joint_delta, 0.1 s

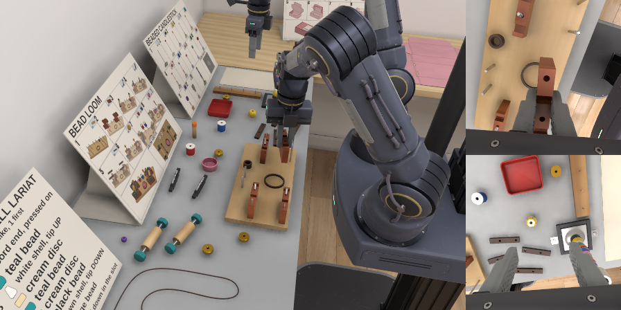R joints 6 20 -15 84 -15 71 -9, 462 -401 231, 1 0 -100, -11 -99 0, 60. L joints -22 39 29 110 -38 58 -4, 326 -38 144, 0 1 -100, -98 -18 0, 15. Torso joints 511. Base. Camera 324 891 813, 11 -78 -62, -98 -18 4

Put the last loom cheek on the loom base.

L426566518429497527496485 B500500500
